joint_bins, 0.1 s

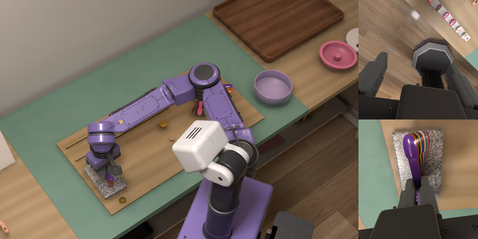R joints 89 58 80 112 55 96 -129, 468 -228 67, 2 -1 -100, -43 -90 0, 11. L joints 152 34 33 88 -11 -101 57, 520 266 326, 0 0 -100, 0 -100 0, 94. Torso joints 724. Base. Camera -48 624 1655, 19 -57 -80, -93 -37 4

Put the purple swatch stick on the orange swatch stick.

128 128 128 128 128 128 128 0 128 128 128 128 128 128 128 255 128 128 128 128
